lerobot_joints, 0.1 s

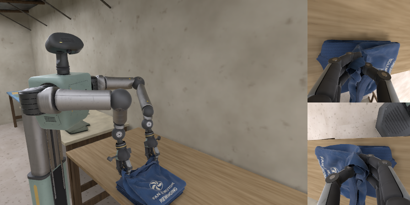R joints 93 -9 -126 108 -69 -16 61, 385 -6 144, 23 -17 -96, -79 55 -28, 6, tips 0 -9 143, 23 8 145, 0 15 147, -23 5 144. L joints 91 41 -124 107 -41 -16 -66, 519 168 146, 24 -19 -95, 77 -56 30, 6, tips 0 7 143, 23 -2 143, 0 -17 148, -23 -9 146. Torso joints 892. Base. Camera 674 -936 804, -14 96 -24, 99 15 1
{"right_j1.pos": 93.4, "right_j2.pos": -8.5, "right_j3.pos": -126.0, "right_j4.pos": 108.1, "right_j5.pos": -68.7, "right_j6.pos": -15.6, "right_j7.pos": 61.0, "right_grip.pos": 5, "right_thumb_x.pos": 0.0, "right_thumb_y.pos": -8.5, "right_thumb_z.pos": 142.6, "right_index_x.pos": 23.0, "right_index_y.pos": 8.4, "right_index_z.pos": 144.8, "right_middle_x.pos": 0.0, "right_middle_y.pos": 15.4, "right_middle_z.pos": 147.0, "right_ring_x.pos": -23.0, "right_ring_y.pos": 5.0, "right_ring_z.pos": 143.8, "left_j1.pos": 90.9, "left_j2.pos": 41.1, "left_j3.pos": -124.0, "left_j4.pos": 107.3, "left_j5.pos": -41.1, "left_j6.pos": -15.8, "left_j7.pos": -66.0, "left_grip.pos": 5, "left_thumb_x.pos": 0.0, "left_thumb_y.pos": 7.2, "left_thumb_z.pos": 142.9, "left_index_x.pos": 23.0, "left_index_y.pos": -2.2, "left_index_z.pos": 142.6, "left_middle_x.pos": 0.0, "left_middle_y.pos": -16.6, "left_middle_z.pos": 147.6, "left_ring_x.pos": -23.0, "left_ring_y.pos": -8.9, "left_ring_z.pos": 145.8, "t1.pos": 892.2, "forward.pos": 0.0, "left.pos": 0.0, "turn_left.pos": 0.0}

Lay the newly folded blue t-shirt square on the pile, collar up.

{"right_j1.pos": 91.5, "right_j2.pos": -10.5, "right_j3.pos": -127.0, "right_j4.pos": 106.7, "right_j5.pos": -68.3, "right_j6.pos": -16.6, "right_j7.pos": 62.0, "right_grip.pos": 0, "right_thumb_x.pos": 0.0, "right_thumb_y.pos": 5.9, "right_thumb_z.pos": 135.0, "right_index_x.pos": 23.0, "right_index_y.pos": 2.7, "right_index_z.pos": 142.5, "right_middle_x.pos": 0.0, "right_middle_y.pos": 2.2, "right_middle_z.pos": 142.0, "right_ring_x.pos": -23.0, "right_ring_y.pos": 2.0, "right_ring_z.pos": 142.3, "left_j1.pos": 89.5, "left_j2.pos": 42.1, "left_j3.pos": -124.8, "left_j4.pos": 107.7, "left_j5.pos": -39.4, "left_j6.pos": -17.2, "left_j7.pos": -67.0, "left_grip.pos": 0, "left_thumb_x.pos": 0.0, "left_thumb_y.pos": -8.1, "left_thumb_z.pos": 134.8, "left_index_x.pos": 23.0, "left_index_y.pos": -0.7, "left_index_z.pos": 142.7, "left_middle_x.pos": 0.0, "left_middle_y.pos": -1.5, "left_middle_z.pos": 142.3, "left_ring_x.pos": -23.0, "left_ring_y.pos": -1.4, "left_ring_z.pos": 142.4, "t1.pos": 893.3, "forward.pos": 0.1, "left.pos": 0.2, "turn_left.pos": 0.0}
